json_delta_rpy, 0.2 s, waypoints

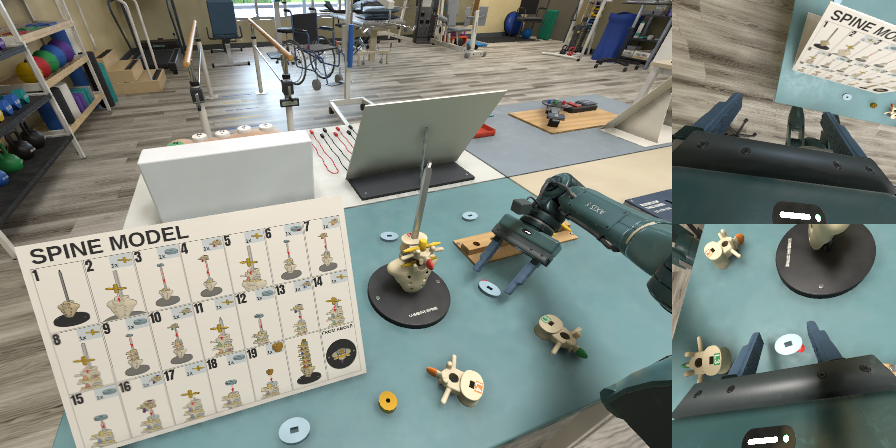R 429 -470 45, -18 66 -73, 97 26 0, 62. L 361 299 380, 0 0 -100, 0 -100 0, 110. Base. Head -18 38. Camera 111 -27 525, 75 -24 -62, -31 -95 0

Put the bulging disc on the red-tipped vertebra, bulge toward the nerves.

{"right": {"position": {"x": 0.3, "y": -0.9, "z": -1.3}, "rotation": {"roll": 0.0, "pitch": 0.0, "yaw": -0.1}}, "left": {"position": {"x": 0.0, "y": -0.1, "z": 0.0}}, "base": {"forward": -0.2, "left": 0.0, "turn_left": 0.0}}
